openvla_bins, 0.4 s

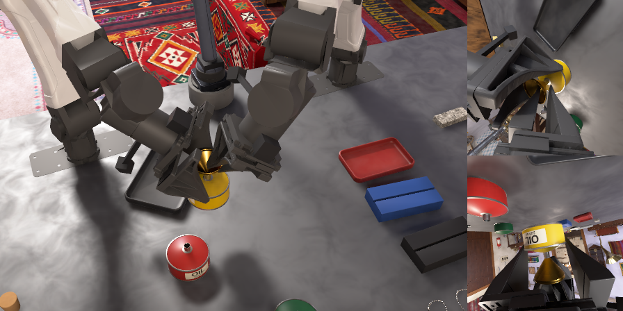R -44 41 808, 81 49 32, 16 -71 68, 69. L -27 12 785, -55 72 42, 81 35 47, 16. Camera 1519, 0 -70 -72

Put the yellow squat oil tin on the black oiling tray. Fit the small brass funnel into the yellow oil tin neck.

128 126 128 127 126 124 200 151 104 114 127 125 124 54
